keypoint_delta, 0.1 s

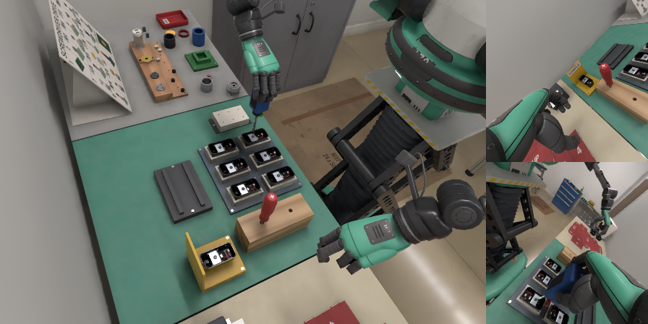R 121 577 663, 5 100 -8, 52 -10 -85, 36, tips 15 20 124, 20 71 125, 4 71 125, -13 68 122, -27 67 109. L 256 579 234, 0 100 3, 98 0 20, 54, tips 15 -12 124, 23 -81 125, 6 -81 126, -10 -40 66, -21 -40 59. Base. Camera 1584, 9 80 59, 99 -11 0

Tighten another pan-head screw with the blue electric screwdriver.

R501500500507498487491501512t501542483i500477493m500487496r502493498l500500500 L500500500505500501496500499t500501500i500500500l500500500 B500500500
